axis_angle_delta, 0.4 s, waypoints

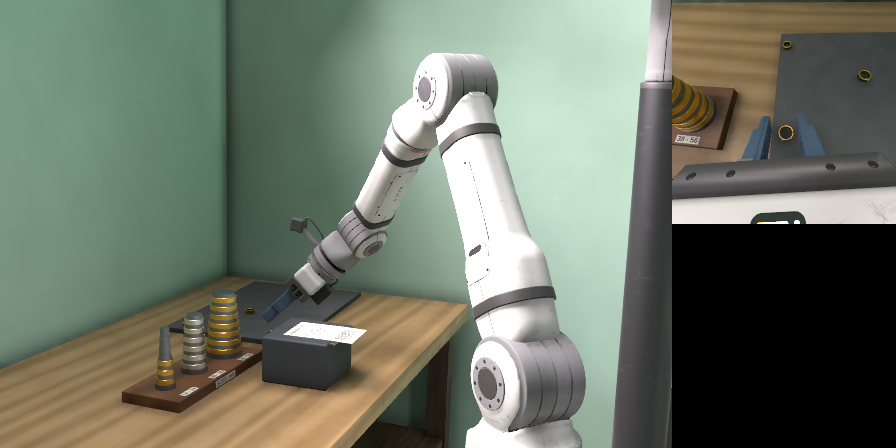R 558 -297 58, 71 12 -69, 16 -99 0, 31. Base. Camera -77 1003 465, 36 -92 -17, -93 -37 2

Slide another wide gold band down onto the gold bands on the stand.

position: 0.2 -0.1 -3.0; rotation: 0.81 0.58 0.01 0.1
base: 0.0 0.0 0.0
